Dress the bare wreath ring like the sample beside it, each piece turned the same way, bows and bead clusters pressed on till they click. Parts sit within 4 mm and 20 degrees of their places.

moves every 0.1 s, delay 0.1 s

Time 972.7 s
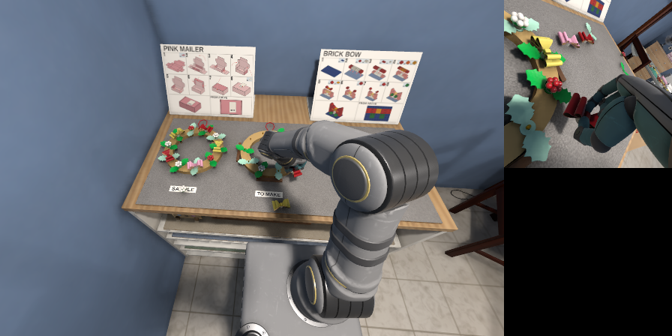C555 R536643352500600500594500535002t514528591i516548592m506538553e540547285

R426500533501487500500
R428501532501488500500
R436503528501490500500
R448506522500492501500
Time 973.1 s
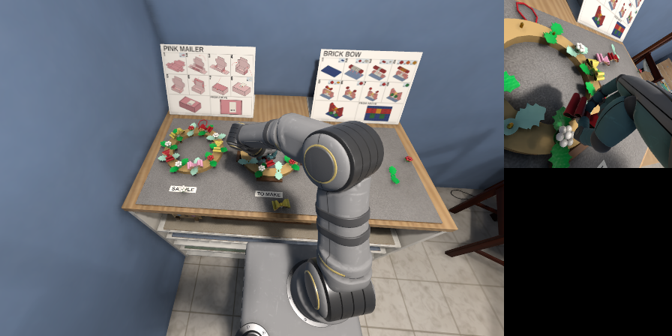C555 R513643362501600500588500548002t514528591i516548592m506538553e533554296

R467505515
R484503508500497501500
R495501503
hold
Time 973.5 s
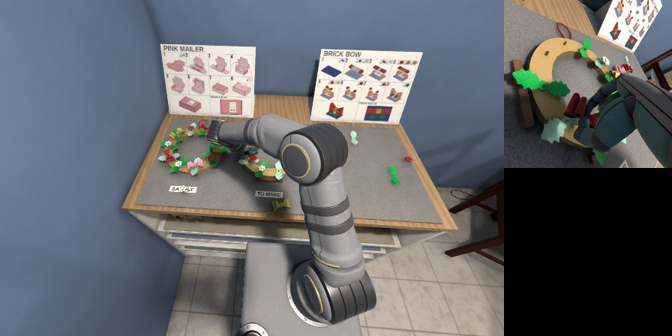C555 R499644368500600499584500554002t514528591i516548592m506538553e527561302

hold
hold
R501504501500504500500
R501509501500508500500
R501512501500509500500
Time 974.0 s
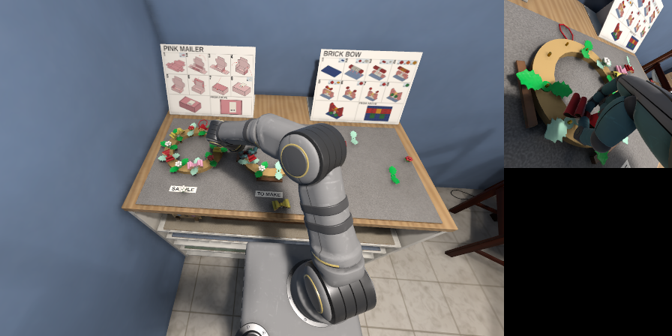C555 R499645368500600500584500554002t514528591i516548592m506538553e527561303

R501513501
R501511501
R501510501
R501508500
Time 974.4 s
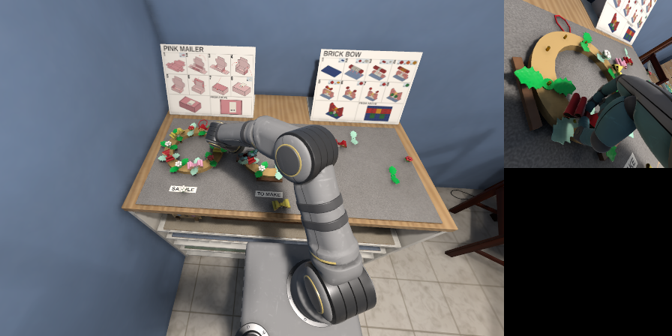C555 R499649368500600500588500547002t514528591i516548592m506538553e525564305

R501508500
R501507500
R501507500
R501507500
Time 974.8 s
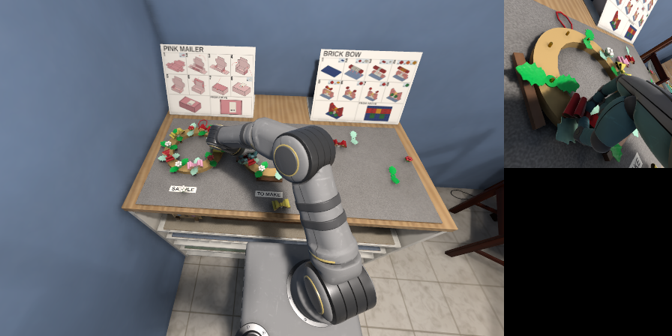C555 R499651369500600500588500547002t514528591i516548592m506538553e525565306

R501507500t504518490
hold
hold
R500502501
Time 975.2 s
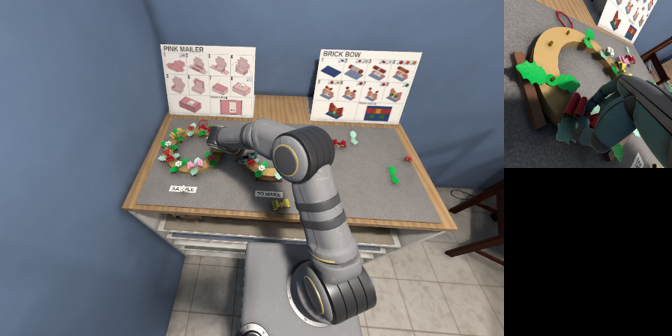C554 R499652369500600500588500547003t514528590i516548592m506538553e524565306

R500499500t503514494i502487493
R500498501t501505498i501495498
Rt500499500i500501500
hold
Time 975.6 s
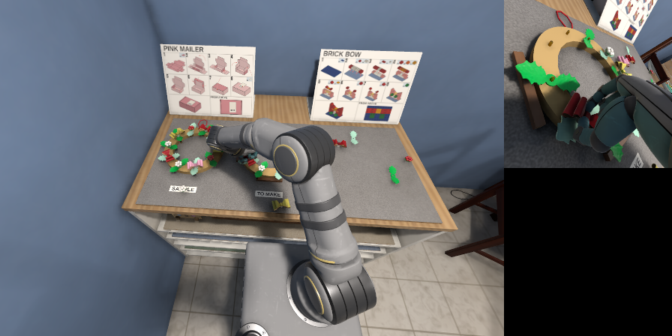C555 R499651369500600500588500547003t514527591i516547592m506538553e524565306

Rt500498500i500502500
Rt500497500i500503500
Rt500494500i499507499m500500501
Rt500496499m500499505
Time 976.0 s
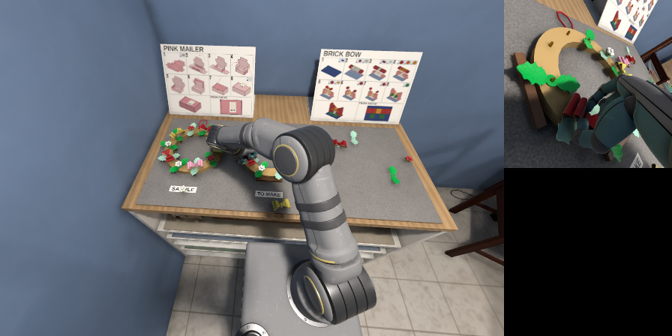C555 R499651369500600500588500547007t514524591i516550592m506538553e525565306

Rt500499500m500499506
Rm500499506
Rt500502500m500500505
hold
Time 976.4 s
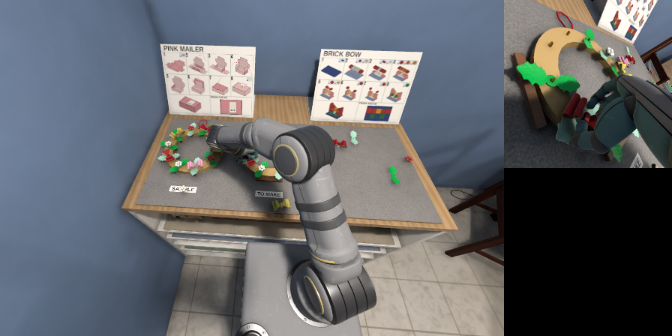C555 R499651369500600500588500547011t514522591i515556591m506536560e525565306

R501497500
R503486500500499500500
R509476502500498500500
R531476509500495500500e522482490
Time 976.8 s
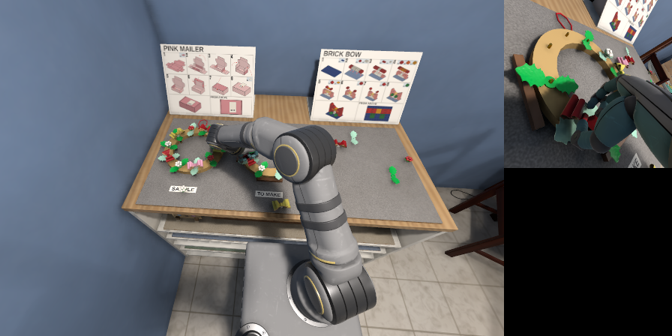C555 R499650369500600500588500547011t514523591i515556591m506536562e525564305

R554482516500491500500e531480489
R574491522500488500500e537480488
R581496524500486500500e537483488
R584498525500485500500
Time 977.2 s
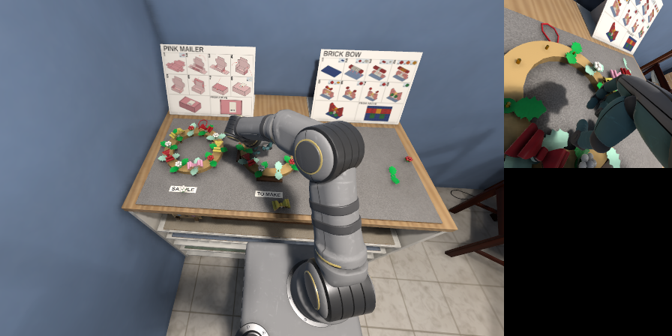C555 R515644374500600500583500555011t514523591i515556591m506537562e533559302

R585499524500485500500
R585500524500485500500
R585500524501486500500
R585499525501486500500
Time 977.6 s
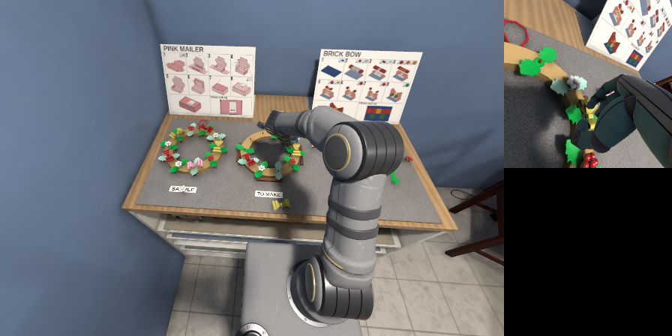C555 R541644382500600499573500568011t514523591i515556591m506537562e543555299

R583500524501486500500
R574504521501487500500
R560507517501489500500
R539507511
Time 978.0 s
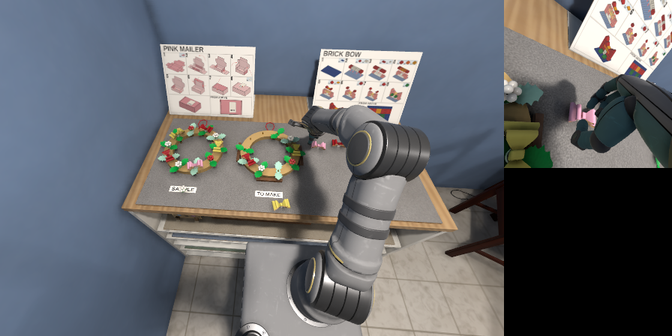C555 R566645389500600500562500578011t514523591i515556591m506537562e554556300

hold
hold
hold
hold
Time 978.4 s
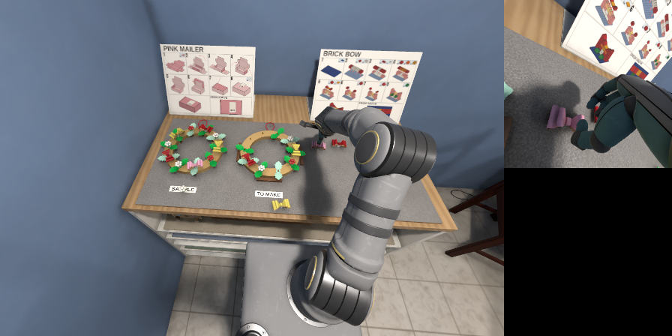C555 R573646391500600500559500581011t514523591i515556591m506537562e558559301

hold
R500500500
hold
R499500500
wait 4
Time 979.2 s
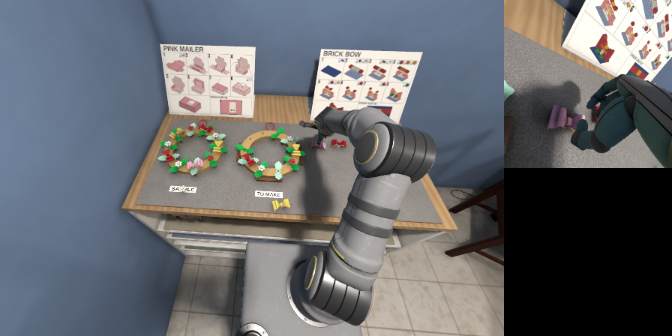C555 R573646391500600500559500581011t514523591i515556591m506537562e558559301

R500500501500493500500
R500500501500486500500
R500500501500478500500
R500500501499475500500e527504492
R500500502500474500500
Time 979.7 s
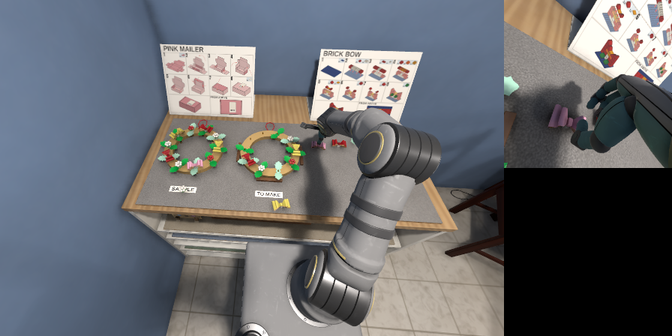C555 R573646391500600500552500586011t514523591i515556591m506537562e560559300

R500499502500477500500
R501498502500484500500
R500499501500491501500
hold
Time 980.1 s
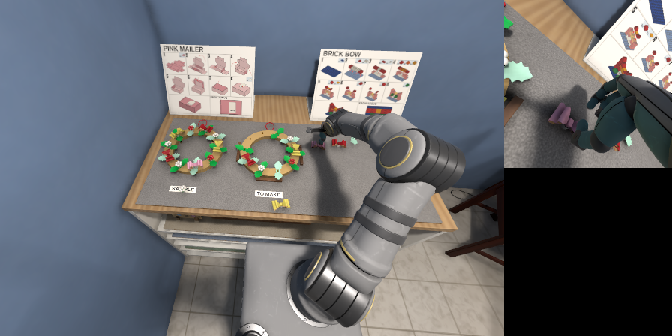C555 R572646392500600500525500597011t514523591i515556591m506537562e569561298

R500500500
hold
hold
hold
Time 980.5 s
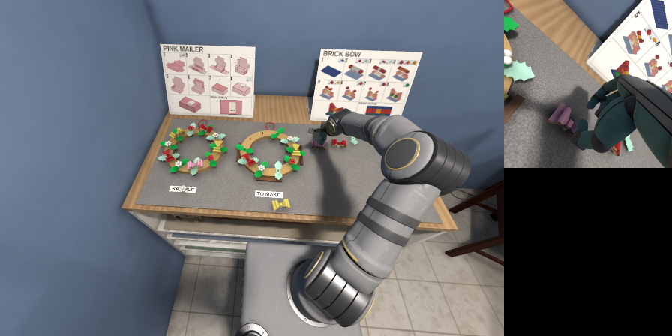C555 R572646392500600500522500598011t514523591i515556591m506537562e571561297

R501510500
R501520500
R501526500
R500525500
R500520500
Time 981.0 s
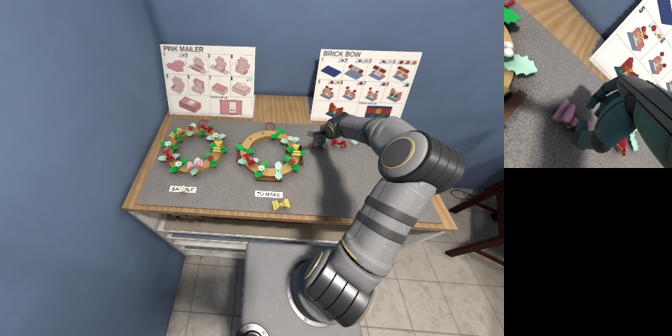C555 R573649392499600500522500598011t514523591i515556591m506537562e570563299

R500514500t501502500i500498501
R500509500t501504500i500496501
Ri500495500
Rt500503500i500495500
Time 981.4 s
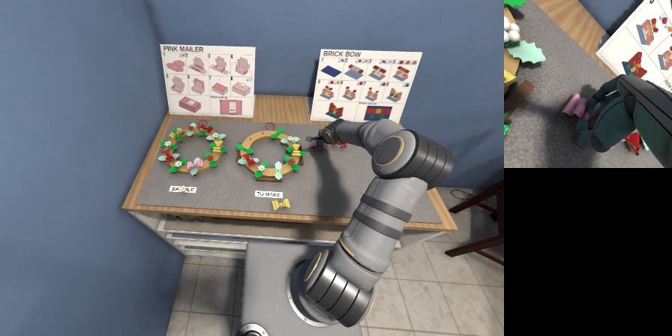C555 R573656392499600500522500598008t514524591i515554592m506537562e569564302

Rt500502500i501495500
Rt500502500i501495500
Rt500498500i500499500
Rt501504497i501494496m500500499
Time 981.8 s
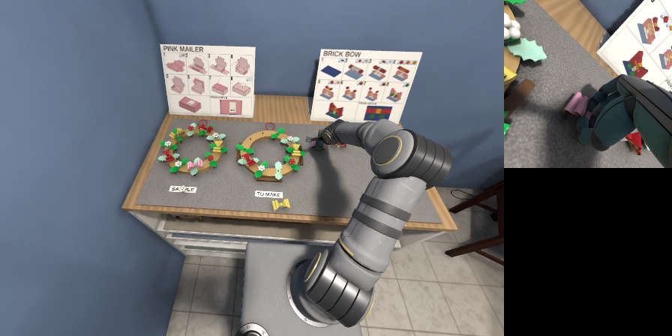C555 R573657392499600500522500598003t515527591i515549592m506537562e569565302

Rt501511494i502489493m500500497
Rt502516491i503486490
R500498500i503487491m500500497
R499488499500499499500t502516491i503485490m500500497
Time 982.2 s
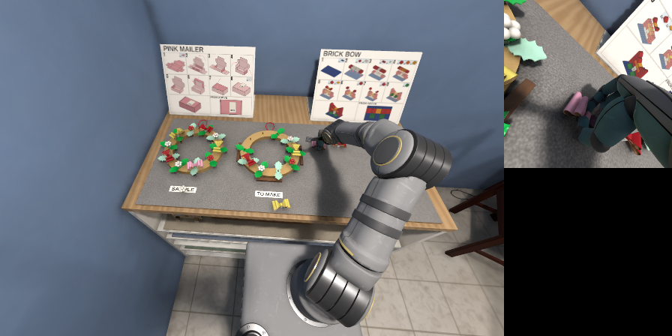C555 R573657392499600500522500598002t515527590i516548591m506537560e569565302

R495476496500498499500
R482465486500494500500m500500497
R466461474500489500500
R451469463500485500500
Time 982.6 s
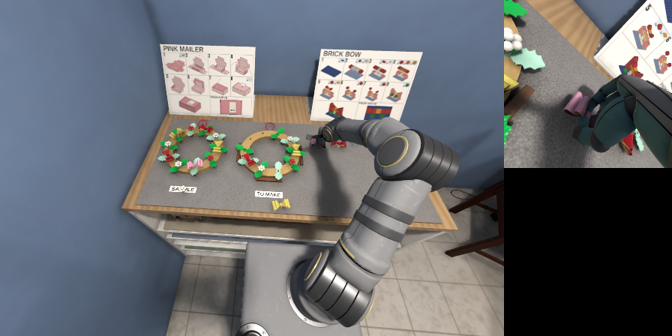C555 R571651391500600500520500598002t515528590i516548591m506537557e569562299

R441479456500482500500m500500498
R436490453500481500500
R434496451500481500500
R434500451499480500500m500501499
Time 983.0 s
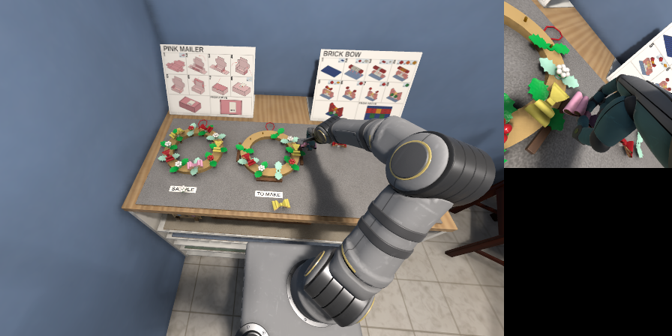C555 R555643379500600500503500600002t515528590i516548591m506537554e564552288

R435502452499481501500
R443505458499483501500
R454508465499486501500
R471507478
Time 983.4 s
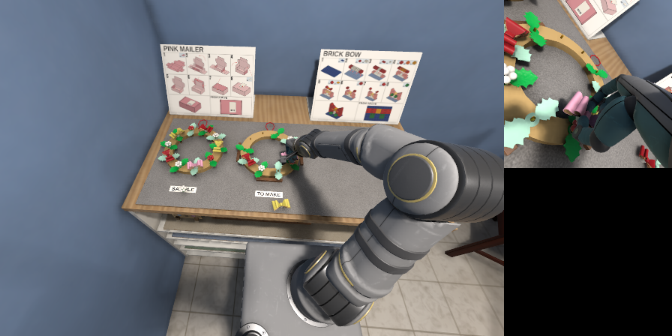C555 R534643364500600500482500598003t515528590i516548591m506538553e556546279

R485505489
hold
R498501499500499500500
hold
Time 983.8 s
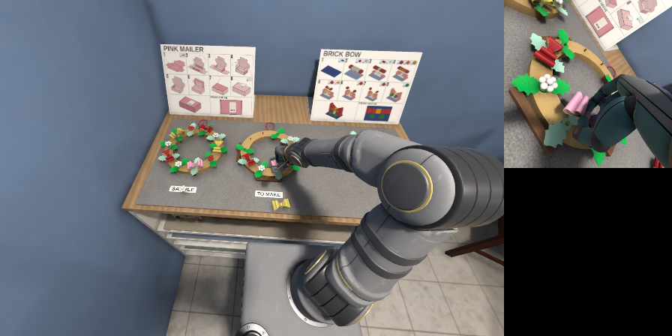C555 R527644358500600500475500597003t515528590i516548591m506538553e553545278

hold
hold
R501505500500498500500
R500511499500495500500
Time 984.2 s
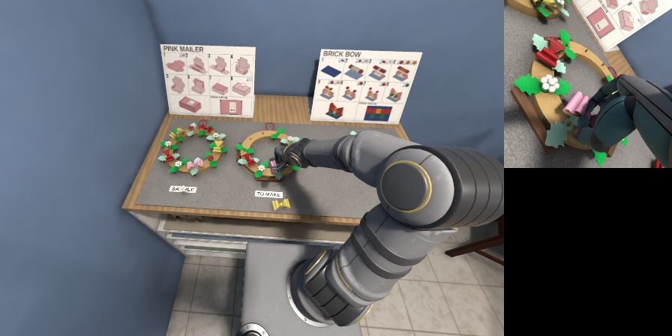C555 R527644358500600500474500597003t515528590i516548591m506538553e553545278

R500514499
R500514499
R500512500
R500510500
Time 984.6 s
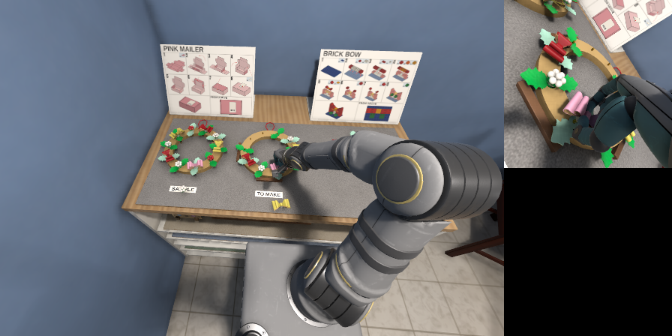C555 R527649357500600500470500595003t515528590i516548591m506538553e553546280

R501509500
R501507500
R501507500
R500506500
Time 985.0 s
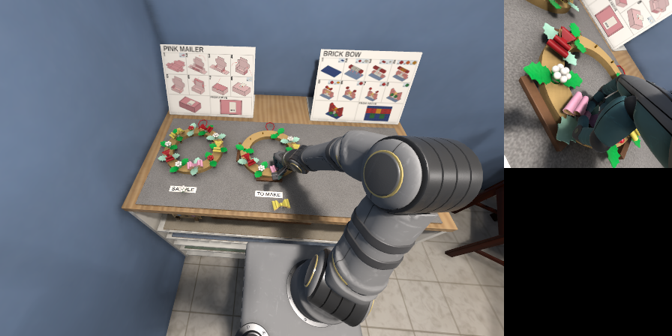C555 R527651357500600500470500595003t515528590i516548591m506538553e550546282

R500507500
R500507500
hold
hold
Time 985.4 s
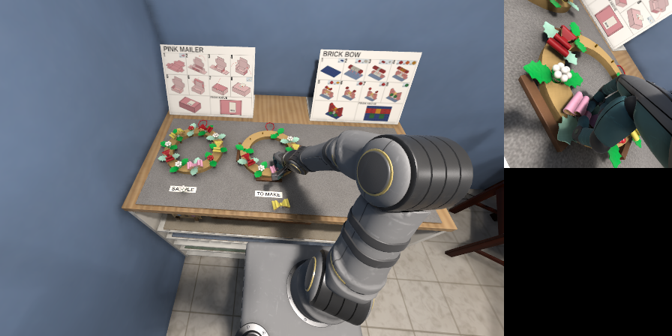C554 R526652358500600501470499596003t515527589i516548591m506538553e548546284

R500506499
hold
hold
hold
R500502499
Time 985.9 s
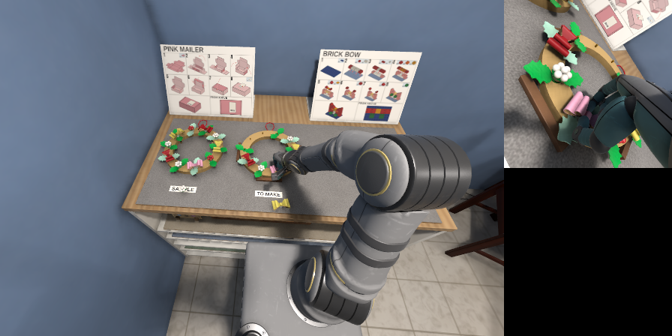C554 R526652358500600501470499596003t515527589i516548590m506538553e548546284

R500498499t501513495i502488494
Rt500504498i501496498
R500498499t500499500i499500500
Rt500498499i500501499
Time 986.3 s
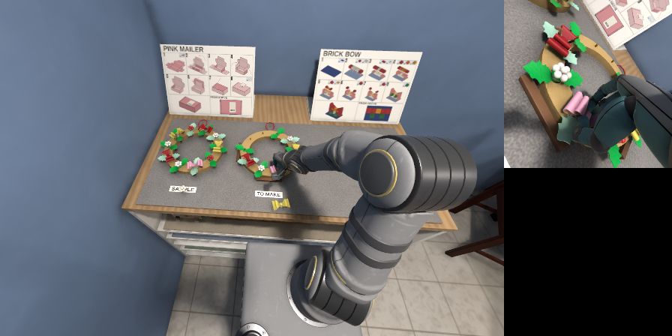C555 R527652357500600500470500596003t515528590i516548591m506538553e549546283

Rt500497500i500502500
Rt500497500i500502499
Ri499503499
Ri499503500
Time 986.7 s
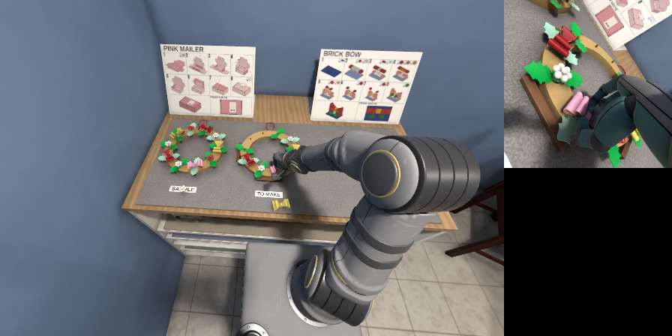C555 R527652357500600500470500595006t515525589i516550591m506538553e550546282

Ri499504500m500499503
R501499501t499500501i499503501m500500505
R501498501i500502501m500500505
R500491501i500501501m500500505
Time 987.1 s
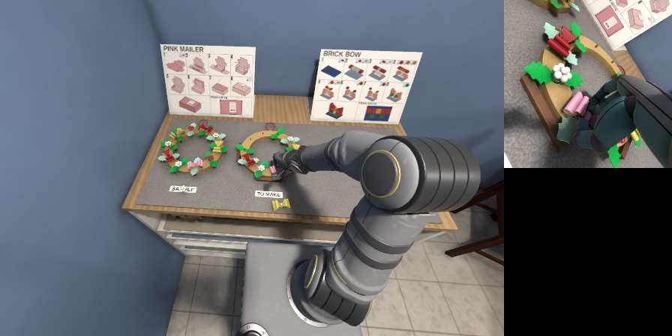C555 R527651357500600500470500595010t515523589i515554590m506537556e550546282

R500482500m500499504
R505476500500502500500m500499503
R520479501500509500500
R537486502500519500500m500500501
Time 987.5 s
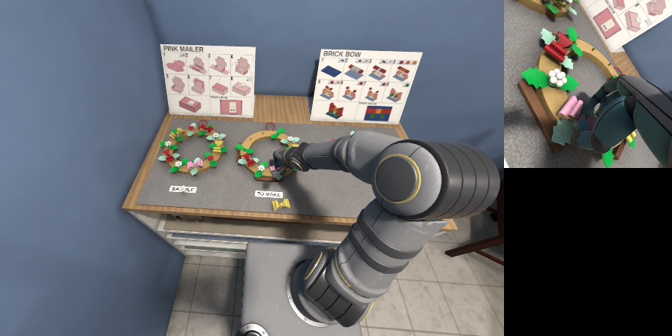C555 R527647357500600500471500596010t514523590i515555591m506536561e554546280

R555494503500528500500
R567497503500535500500
R575498503500539500500
R579497502500541500500e496500500
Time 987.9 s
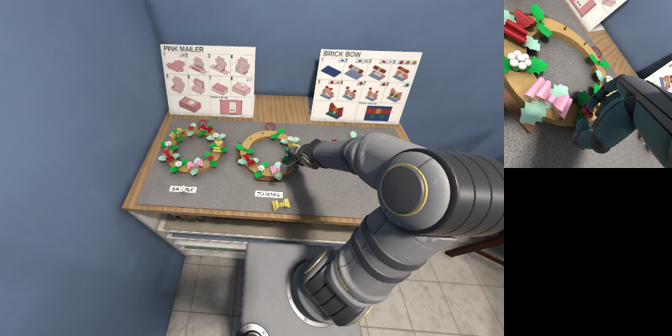C555 R541644358500600500495500600010t514523590i515555591m506536562e551544275

R581497502501542500500
R582498501501543499500
R582499500500543499500
R581499500500543499500
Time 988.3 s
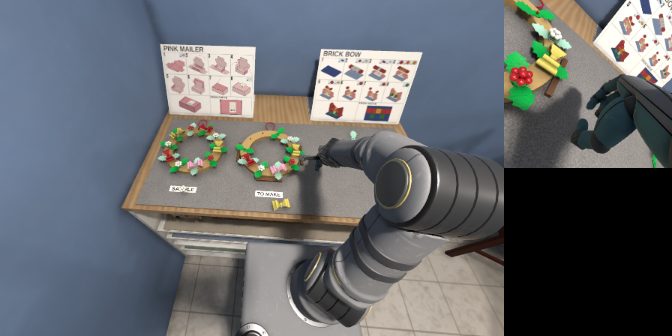C555 R565644359499600500539501592010t514523590i515555591m506536562e551544276

R581500499500543499500
R581500497500542499500
R581500496500542499500
R581500495500542499500e528517523
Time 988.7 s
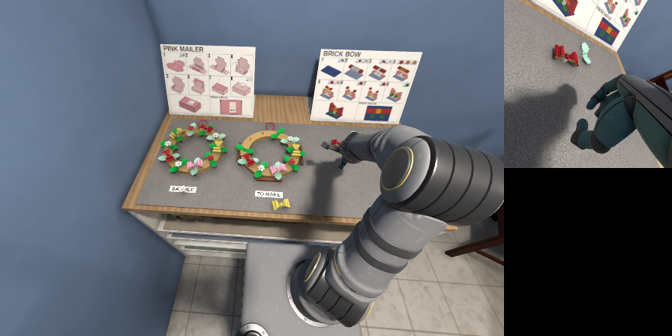C555 R591644359499600500576500565010t514523590i515555591m506536562e556547281

R580500495500542500500
R580500494500542500500
R577501494500541500500
R570504494500538499500
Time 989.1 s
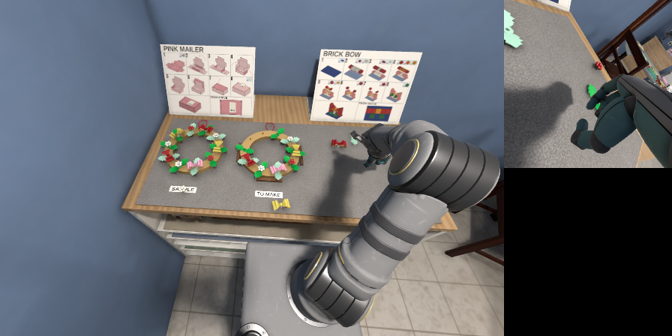C555 R616644357499600500597501524010t514523590i515555591m506536562e565553289

R559510494500532499500
R544516496500524499500
R527514497500515499500
hold
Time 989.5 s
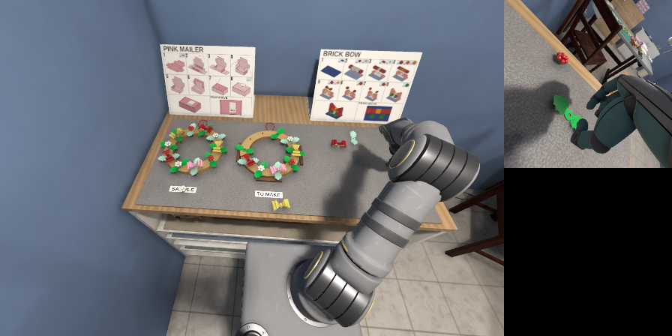C555 R636646355499600500599501487010t514523590i515555591m506536562e574563297

hold
hold
hold
R500512501500499500500
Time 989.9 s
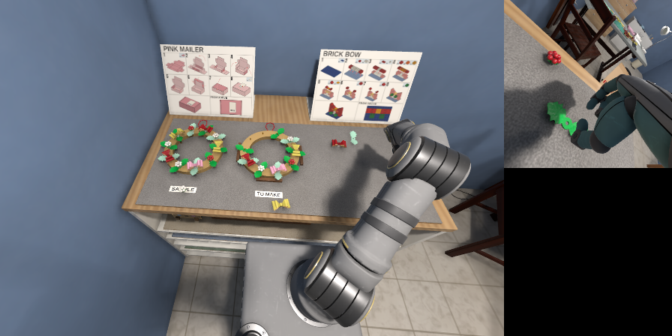C555 R639648355500600500598500480010t514523590i515555591m506536562e575566299

R500523502
R501529501
R501526501
R500519500
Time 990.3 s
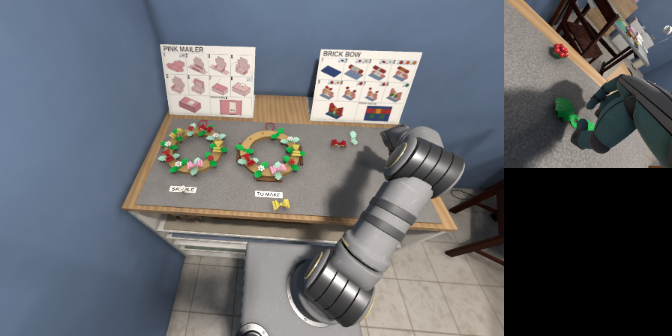C555 R640655355500600500598500481010t514523590i515555591m506536562e576568300

R499513501
R499508500e504504500
R500504500
hold
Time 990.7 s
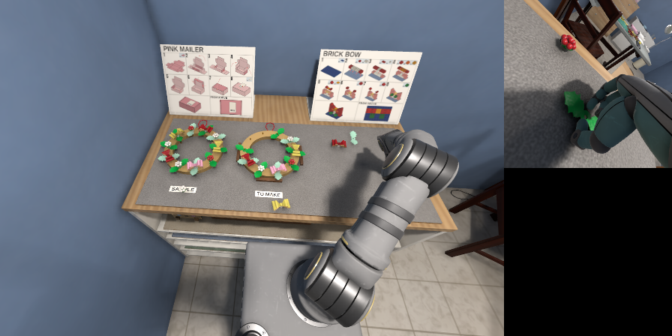C555 R640659355500600500598500481010t514523590i515555591m506536562e577570302

Rt500503500i500498500
Rt500505500i500496500
hold
Ri500496501
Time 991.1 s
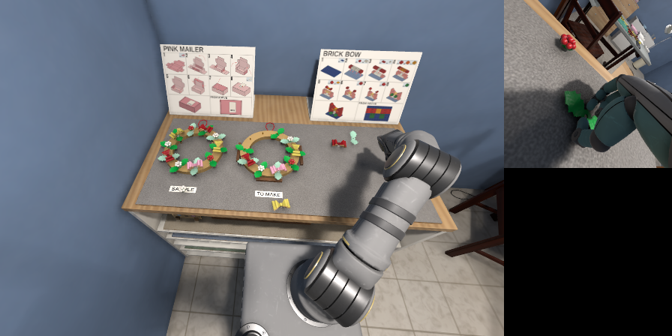C555 R640659355500600500598500481007t514525590i515554591m506536562e578571302

Rt500498500i500499500
Rt500501499i500498499m500500498
Rm500500497
Rt501502499i501497499
Rm500500497
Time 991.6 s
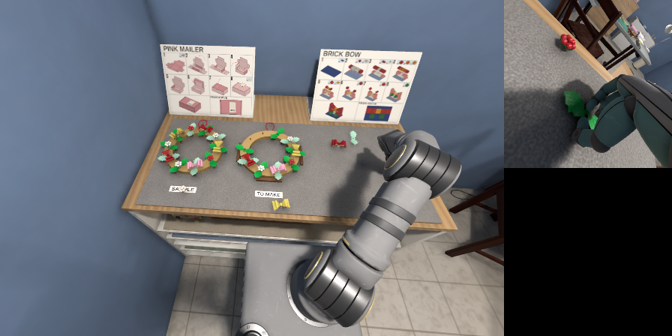C555 R640659355500600500598500481006t514526590i515552591m506536560e578571302

Rm500500497
Rt500502499i500497499
hold
hold
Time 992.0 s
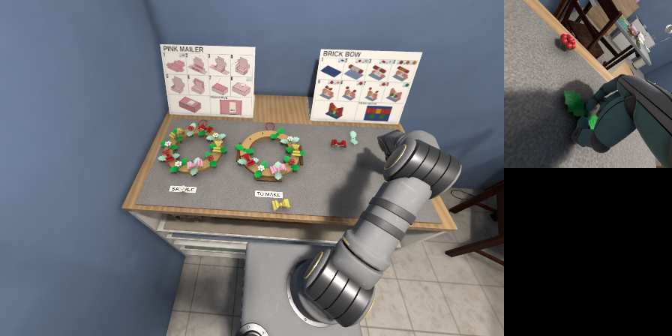C555 R640659355500600500598500481006t515526590i515552591m506536557e578571302

R497487501500499500500
R492474503500498500500
R475461508500495500500
R455459514500493500500
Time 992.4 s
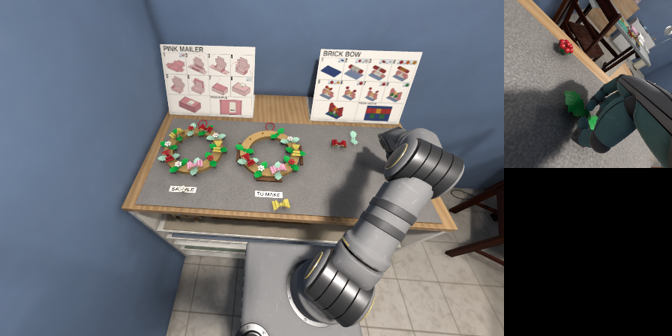C555 R638655356500600500598500482006t515526590i515552591m506536557e577569301

R435467520500490500500
R424479524500489500500
R419490526499488500500
R417496526499488501500e474490502
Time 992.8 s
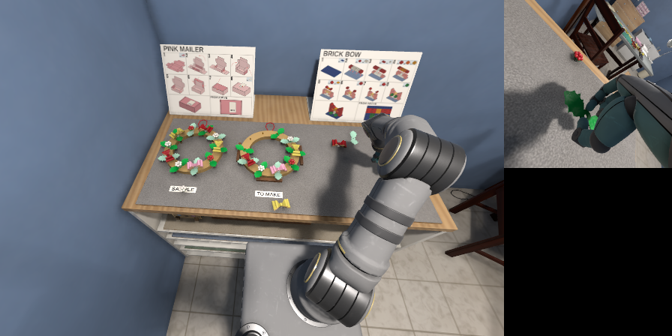C555 R619645362501600501600500492006t514526590i515552591m506536557e568560298

R416499527499487501500e476494504
R416499526500487501500e477496505
R416500526500487500500e477499508
R416500526500488500500
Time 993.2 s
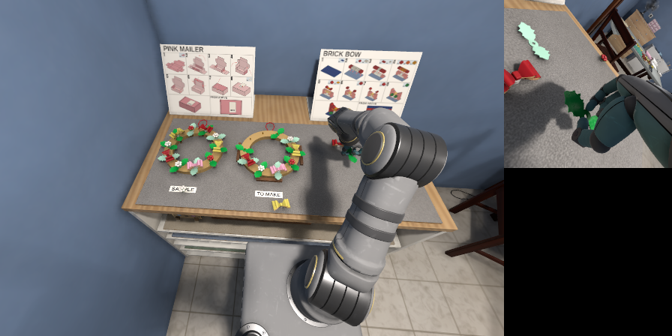C555 R592644370500600500600500506006t514526590i515552591m506536557e560557299

R416500526500488500500
R416500527500488500500
R416500526500488500500
R416500526500487501500
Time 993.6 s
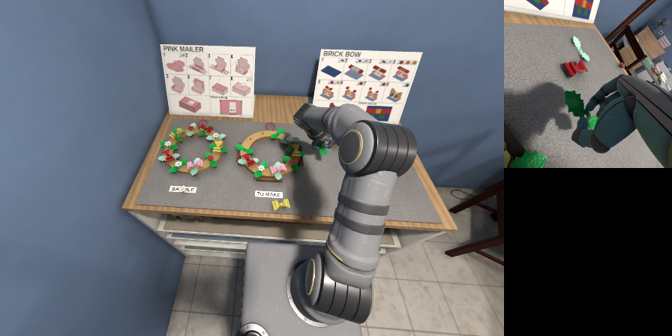C555 R569644377501600500598499518006t514526590i515552591m506536557e552559302

R416500526500487501500
R416500526500487501500e472523521
R416500526500487500500e470528522
R417500526500488500500
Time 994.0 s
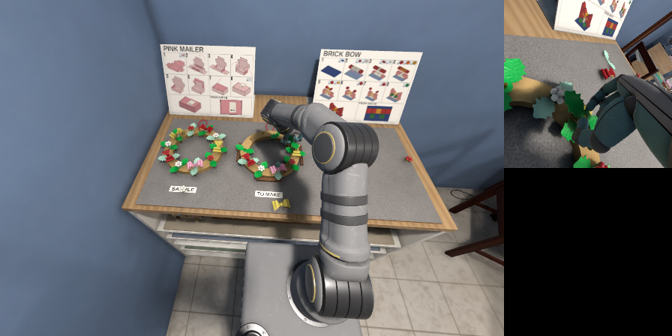C555 R539644387500600500594500533006t514526590i515552591m506536557e543564308

R417500526500488500500
R419500525500488501500
R427503522501489501500
R440505518501491501500
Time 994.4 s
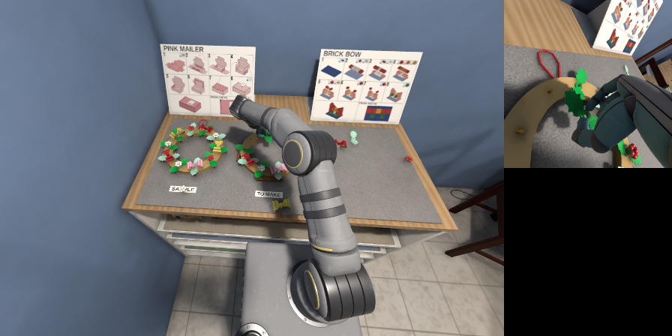C555 R513644395500600499589500545006t514526590i515552591m506536557e531575315

R462505512501494500500
R481503506
hold
R499499501
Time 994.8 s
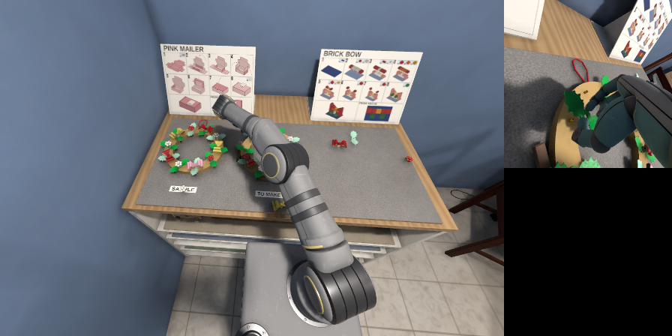C555 R500646399500600500586500551006t514526590i515552591m506536557e521587317

hold
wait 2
R501507501
R501514502
R501517502
